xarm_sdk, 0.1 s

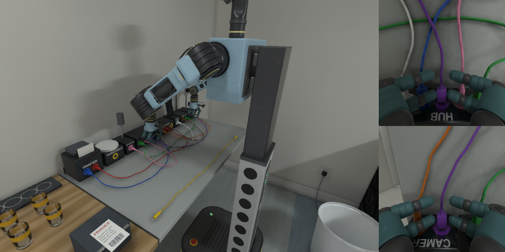R 463 -408 21, -3 0 -100, -1 100 0, 22, tips 19 -19 109, 19 19 109, -19 19 109, -19 -19 109. L 465 67 22, -2 -2 -100, 4 100 -2, 21, tips 19 18 109, 19 -19 109, -19 -15 107, -19 16 108. Base. Camera -232 823 566, 47 -79 -40, -85 -52 2
right.set_servo_cartesian([463.0, -408.2, 20.5, -179.8, -1.6, -179.7])
right.set_gripper_position(166)
right.move_thumb(18.6, -19.4, 109.0)
right.move_index(18.6, 18.6, 108.8)
right.move_middle(-18.6, 19.0, 108.9)
right.move_ring(-18.6, -19.4, 109.2)
left.set_servo_cartesian([464.7, 66.5, 22.0, -178.9, -0.9, 177.6])
left.set_gripper_position(159)
left.move_thumb(18.6, 18.2, 108.9)
left.move_index(18.6, -18.8, 109.0)
left.move_middle(-18.6, -15.5, 107.3)
left.move_ring(-18.6, 16.0, 107.9)
base.move(0.0, 0.0, 0.0)

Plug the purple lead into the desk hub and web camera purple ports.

right.set_servo_cartesian([461.6, -408.4, 23.9, -179.8, -1.6, -179.7])
right.set_gripper_position(160)
right.move_thumb(18.6, -18.8, 108.9)
right.move_index(18.6, 19.7, 108.9)
right.move_middle(-18.6, 19.8, 109.2)
right.move_ring(-18.6, -18.7, 108.9)
left.set_servo_cartesian([463.2, 66.3, 23.4, -178.9, -1.2, 177.7])
left.set_gripper_position(145)
left.move_thumb(18.6, 17.6, 108.6)
left.move_index(18.6, -18.2, 108.9)
left.move_middle(-18.6, -19.6, 109.8)
left.move_ring(-18.6, 19.5, 109.8)
